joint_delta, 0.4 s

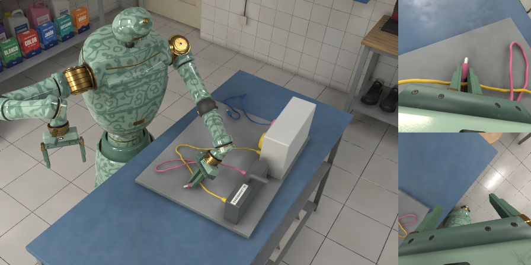R joints 143 89 -107 123 -131 125 -171, 417 -430 986, 19 -6 -98, -34 -94 -1, 110. L joints 66 2 -33 59 99 -112 -35, 604 -8 785, -13 -60 -79, -97 23 -2, 14. Torso joints 206. Base. Camera 1523 -708 2057, -59 47 -65, 59 81 4

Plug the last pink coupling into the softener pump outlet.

R500501500500500501499500 L514491489526515485550486 B500500500
